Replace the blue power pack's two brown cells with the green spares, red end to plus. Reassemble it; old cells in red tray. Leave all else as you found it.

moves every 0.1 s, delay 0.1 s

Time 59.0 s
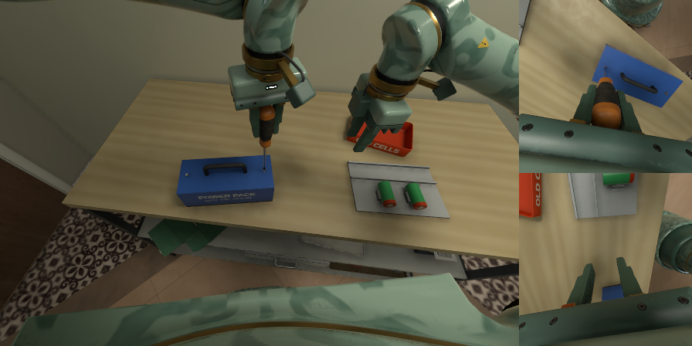C557 R552584324500600500509500400034e614546292 L502573321500600501406501466028e434504297

L499505499499463500500
L499505499499452500500
L499505498500444500500
L500505498500441500500
L500505498499440500500
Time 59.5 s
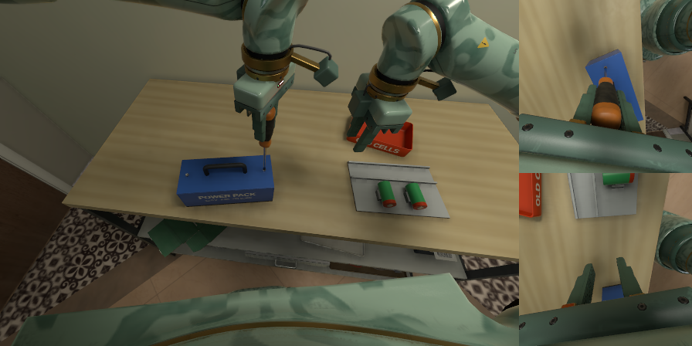C557 R552584324500600500509500400034e614546292 L502573320500600501459501409028e434505297

L500505498499440500500
L500505498499440500500
L500505498499441500500
L500505498499440500500
L501505498499440500500
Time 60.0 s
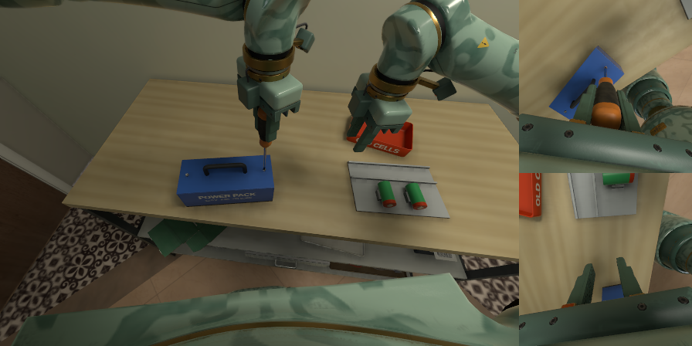C557 R552584324500600500509500400034e614546292 L502573320500600501564501423028e434505297

L501505498499441500500
L501505499500440499500
L501505499499440499500
L501505500499440499500
L501505500499440499500
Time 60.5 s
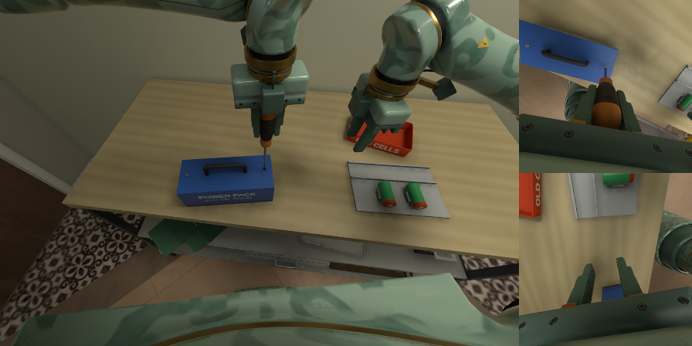C557 R552584324500600500509500400034e614546292 L502573320500600501597500525028e434507298

L501505500500441499500
L500505500500441499500
L500505500499440499500
L500505501499444499500
L500505500499465499500
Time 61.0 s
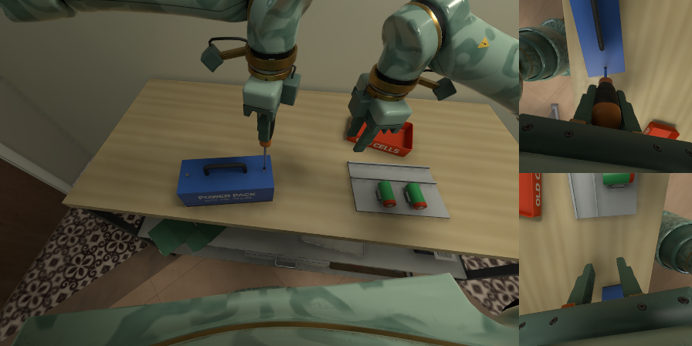C557 R552584324500600500509500400034e614546292 L503573320500600500520500598028e434509299

L500505500500487500500
hold
hold
L500498499
L500491499500504499500
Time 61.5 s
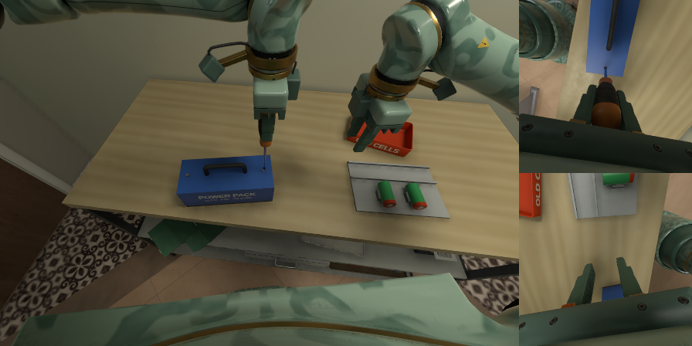C557 R552584324500600500509500400034e614546292 L503573320499600500500500600028e434510299

L500491499500523500500
L500495498500544500500
L500498498500554500500
L499499499500555500500
L499500499500556501500
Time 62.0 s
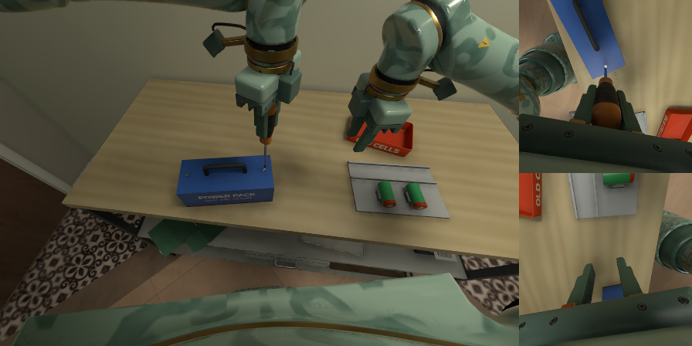C557 R552584324500600500509500400034e614546292 L503571320500600500563500578028e434507298

L499500499500556501500
L500499499500556500500
L499499499500556500500
L499499499500556500500
L499499499500555500500
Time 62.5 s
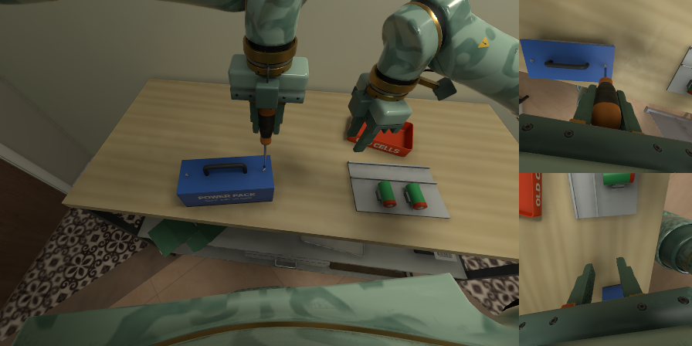C557 R552584324500600500509500400034e614546292 L502571319500600500599500483028e434505297

L499499500500556500500
L499499500500556500500
L499499500500557500500
L499500500500556500500
L499500500500557501500
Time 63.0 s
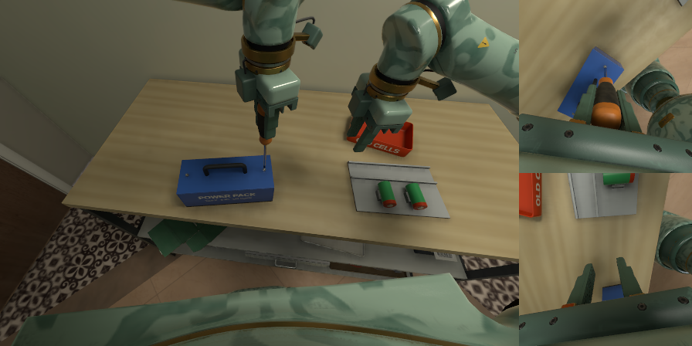C557 R552584324500600500509500400034e614546292 L502571320500600500521500402028e434504296

L499499501500555501500
L500499501500555500500
L500499500500556500500
L500499500500556500500
L501499500499556500500
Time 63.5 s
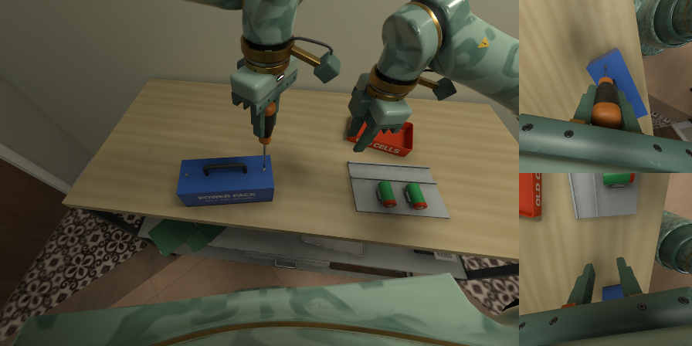C557 R552584324500600500509500400034e614546292 L502571320500600500433500426028e434503296

L501500500500557501500
L501501500500552501500
L500506500500532500500
L500511500500511500500
L500509499
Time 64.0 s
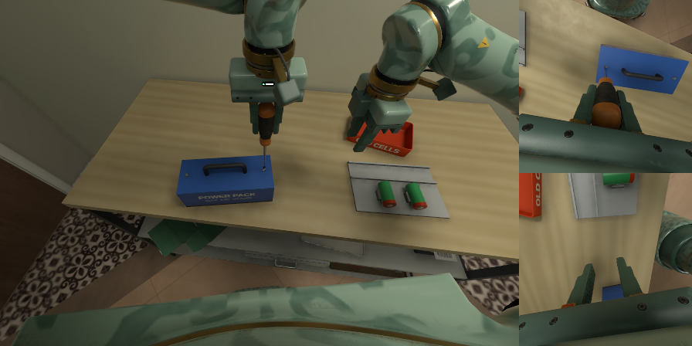C557 R552584324500600500509500400034e614546292 L502573321500600500400500499028e435504296

hold
hold
hold
L499505500499493500500
L499504499500487500500
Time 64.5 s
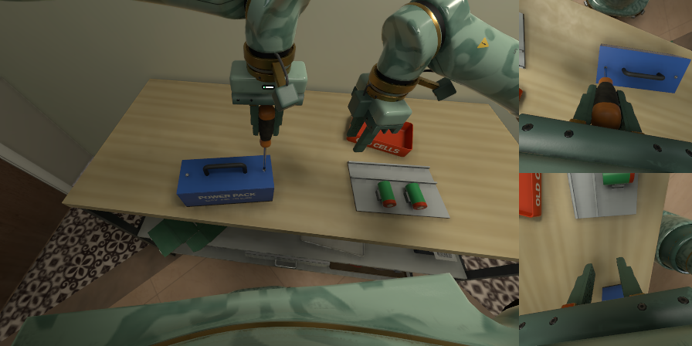C557 R552584324500600500509500400034e614546292 L502573321500600500400500499028e435504297

L499504499500485500500
L499504500499484500500
L499504500499483500500
L499504499500480500500
L499504498500472500500
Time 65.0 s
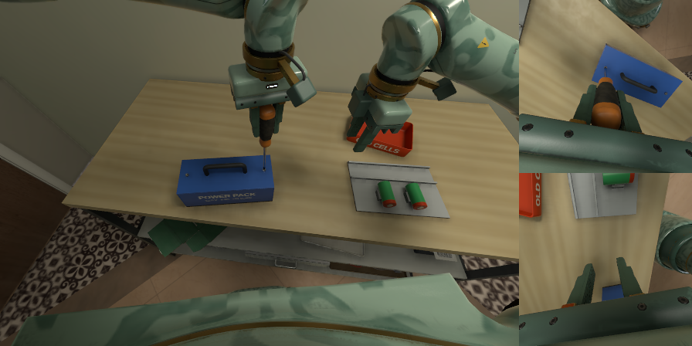C557 R552584324500600500509500400034e614546292 L502573321500600500406500466028e435504297

L499504499500462500500
L499504499500452500500
L499504498500445500500
L500504498500441500500
L500504498499440500500
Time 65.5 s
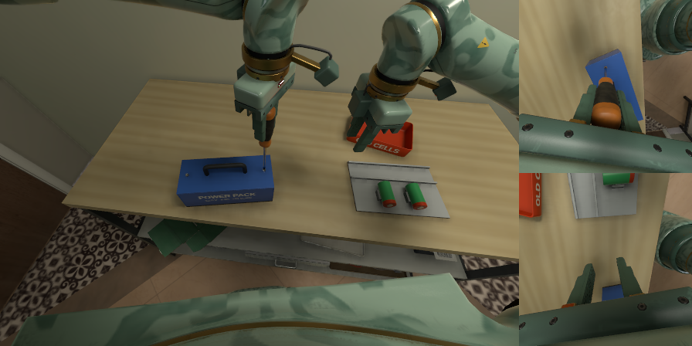C557 R552584324500600500509500400034e614546292 L502573320500600501459501409028e434505297

L500505498499441500500
L500505498500440500500
L500504498500440500500
L500504499499440499500
L500504499499440499500
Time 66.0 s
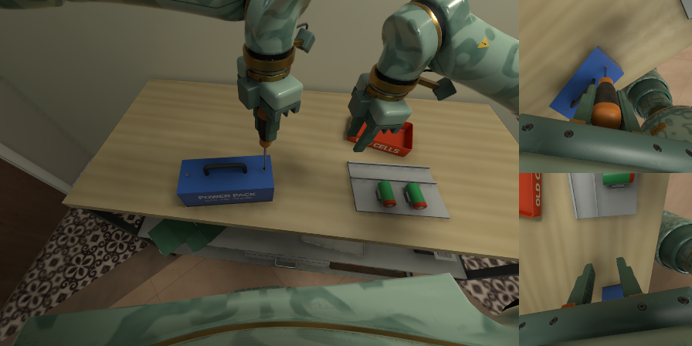C557 R552584324500600500509500400034e614546292 L502573320500600501564501423028e434506297

L501504499500440500500
L501504499500440500500
L501504499500440500500
L501504500499440499500
L501504500499440499500
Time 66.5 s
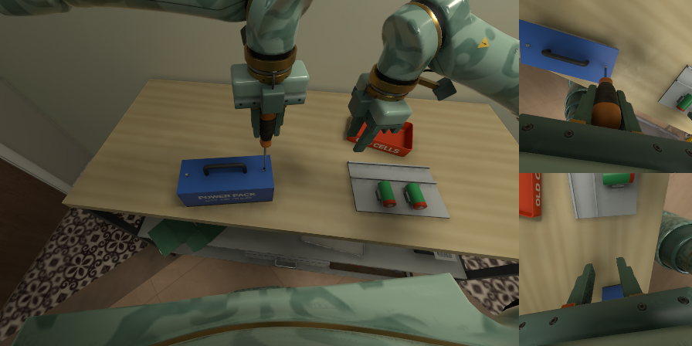C557 R552584324500600500509500400034e614546292 L502573320500600501597500524028e434507298

L501504500500439499500
L500504500500440500500
L500504501500440499500
L500504501500444499500
L500504501500465499500
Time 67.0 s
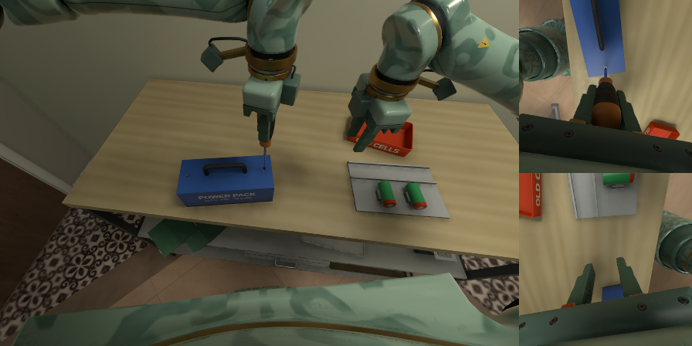C557 R552584324500600500509500400034e614546292 L503573320500600500521500598028e434510299

L500504500500487500500
hold
hold
L500496500500496499500
L499486500500494499500
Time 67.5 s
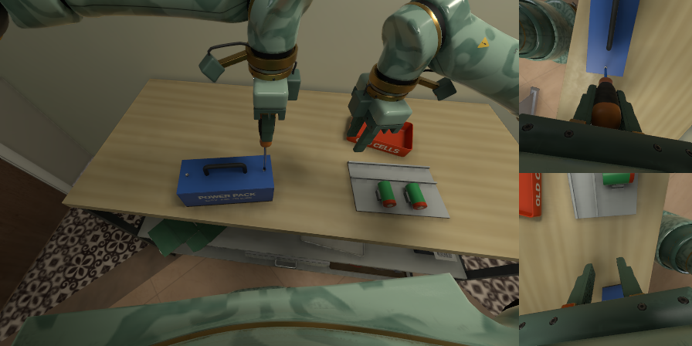C557 R552584324500600500509500400034e614546292 L503573320500600500500500600028e434511299

L497474499500502500500
L494469498500515500500
L489476498500530500500
L483487499500542501500
L482495499499547501500
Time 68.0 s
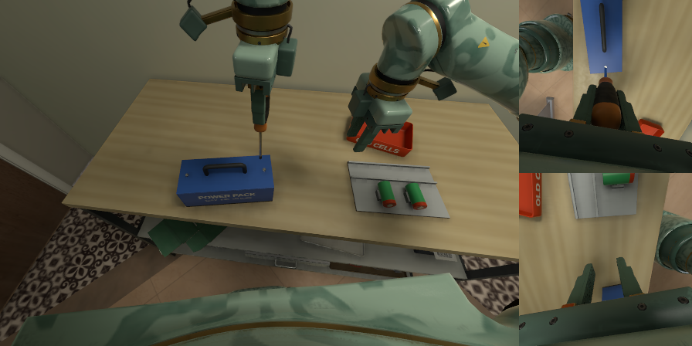C557 R552584324500600500509500400034e614546292 L498561320500600500537500593028e429503295

L482497498499549500500
L482499498500549500500
L482500498500549500500
L482499498500548500500
L482499499500549500500
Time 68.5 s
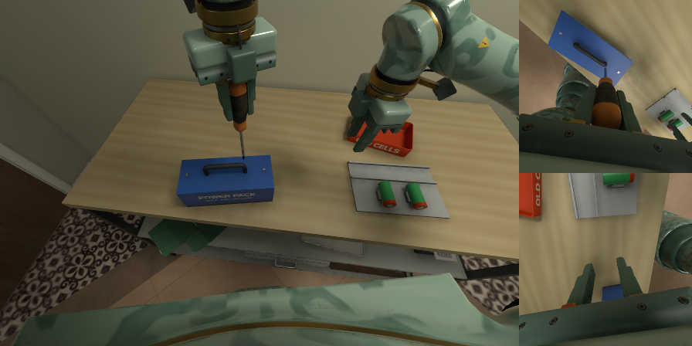C557 R552584324500600500509500400034e614546292 L489561319500600500594500534028e422501293

L482499499500549501500
L482499498500549501500
L483500498500548500500
L483500498500549500500
L482499498500549500500
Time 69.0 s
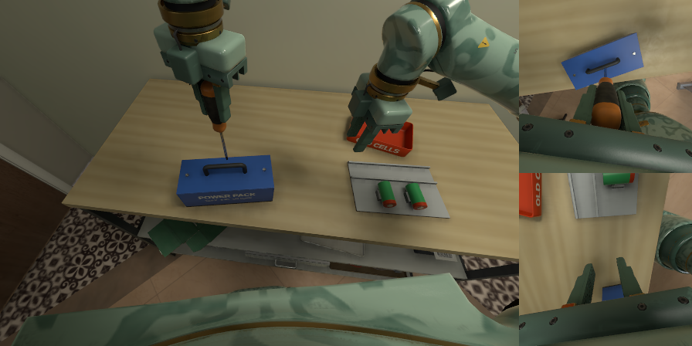C557 R552584324500600500509500400034e614546292 L479561319500600500583500444028e413500290

L482499499500548500500
L482499498500548500500
L482499498500549501500
L482499498500550501500
L483499499499549500500
